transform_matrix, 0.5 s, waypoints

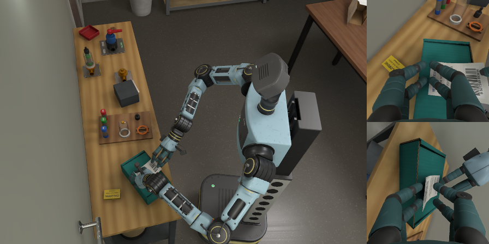R 471 93 111, 46 64 -62, 35 51 79, 19, tips 18 -17 132, 19 18 131, -19 18 131, -19 -18 131. L 558 170 102, 50 -44 -74, -66 -75 0, 3, tips 19 10 131, 19 -10 131, -19 -9 131, -19 9 131. Base. Camera 350 804 1470, 1 -58 -82, -99 -9 5
right matrix: -0.817 0.352 0.457 0.471 0.576 0.505 0.642 0.093 -0.005 0.788 -0.616 0.111; gripper: 0.019; thumb: 0.018 -0.017 0.132; index: 0.019 0.018 0.131; middle: -0.019 0.018 0.131; ring: -0.019 -0.018 0.131
left matrix: 0.556 -0.660 0.505 0.558 -0.489 -0.751 -0.444 0.170 0.672 0.000 -0.740 0.102; gripper: 0.003; thumb: 0.019 0.010 0.131; index: 0.019 -0.010 0.131; middle: -0.019 -0.009 0.131; ring: -0.019 0.009 0.131
base: 0.000 0.000 0.000

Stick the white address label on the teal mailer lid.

right matrix: -0.770 0.392 0.504 0.475 0.638 0.477 0.604 0.095 -0.004 0.787 -0.617 0.111; thumb: 0.018 -0.018 0.132; ring: -0.019 -0.019 0.131
left matrix: 0.560 -0.660 0.501 0.558 -0.488 -0.751 -0.445 0.170 0.670 0.005 -0.742 0.097; middle: -0.019 -0.016 0.134
